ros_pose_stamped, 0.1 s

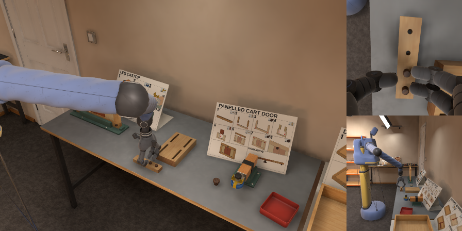R 644 -529 48, 4 0 -100, 100 2 4, 20, tips 0 -22 159, 15 20 160, -15 20 160. Base. Camera -259 -1312 1101, 69 48 -54, 56 -83 -2
pose: {position: {x: 0.6444, y: -0.5289, z: 0.0475}, orientation: {x: 0.699, y: 0.715, z: 0.013, w: 0.015}}
gripper: {position: 0.0199}
thumb: {thumb_x: 0.0000, thumb_y: -0.0222, thumb_z: 0.1585}
index: {index_x: 0.0152, index_y: 0.0201, index_z: 0.1600}
middle: {middle_x: -0.0152, middle_y: 0.0203, middle_z: 0.1599}
base: {forward: 0.0000, left: 0.0000, turn_left: 0.000}

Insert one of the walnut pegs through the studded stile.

pose: {position: {x: 0.6462, y: -0.5289, z: 0.0435}, orientation: {x: 0.699, y: 0.715, z: 0.015, w: 0.016}}
gripper: {position: 0.0200}
thumb: {thumb_x: 0.0000, thumb_y: -0.0221, thumb_z: 0.1583}
index: {index_x: 0.0152, index_y: 0.0204, index_z: 0.1601}
middle: {middle_x: -0.0152, middle_y: 0.0206, middle_z: 0.1601}
base: {forward: 0.0000, left: 0.0001, turn_left: 0.000}
